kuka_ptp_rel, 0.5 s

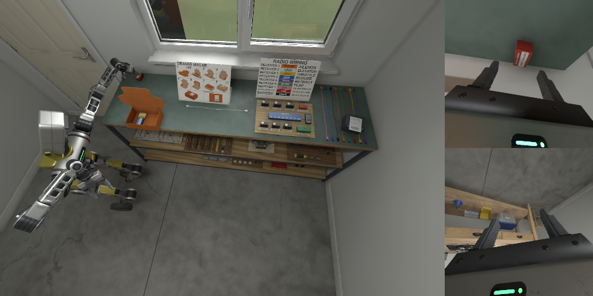R joints 152 43 -113 119 -70 107 -63, 355 -243 203, 30 -44 -85, 82 58 -1, 80. L joints 139 98 -101 68 -132 98 -146, 251 782 108, 11 48 -87, -97 22 0, 77. Torso joints 269. Base. Camera 1075 -474 1233, -5 44 -90, 100 2 -5

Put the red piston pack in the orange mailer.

L: PTP_REL {A1 -1.30, A2 -0.24, A3 -0.97, A4 -3.47, A5 1.10, A6 -1.83, A7 0.03}
